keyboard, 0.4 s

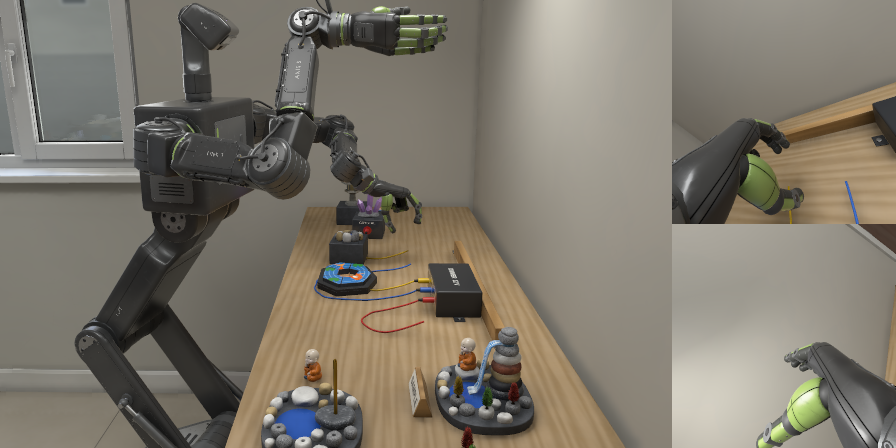R 164 -52 1258, 88 -15 44, 47 23 -85, 96, tips 15 -12 123, 21 106 124, 4 106 125, -13 107 122, -28 104 102. L 179 460 1622, 29 96 -6, -91 26 -31, 57, tips 15 -11 124, 24 -83 126, 7 -83 126, -10 -40 66, -22 -39 59. Base. Camera 579, 0 27 96, 100 1 0

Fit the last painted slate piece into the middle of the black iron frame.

L> d53 r1 w93 k3 q21 l1
